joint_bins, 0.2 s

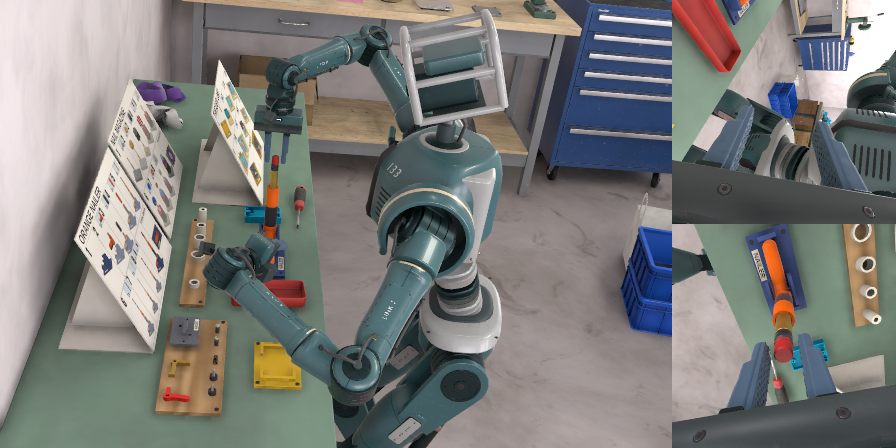R joints 132 51 -120 114 -65 85 139, 397 -226 1062, 0 0 -100, 99 10 0, 27. L joints 28 57 -21 111 -48 87 5, 336 173 1028, -32 -87 -37, -39 -23 89, 55. Torso joints 382. Base. Camera 168 1683 1961, 3 -87 -48, -99 -9 11

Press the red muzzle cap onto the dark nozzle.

134 127 130 125 134 133 126 93 128 128 128 128 128 128 128 128 128 128 128 128
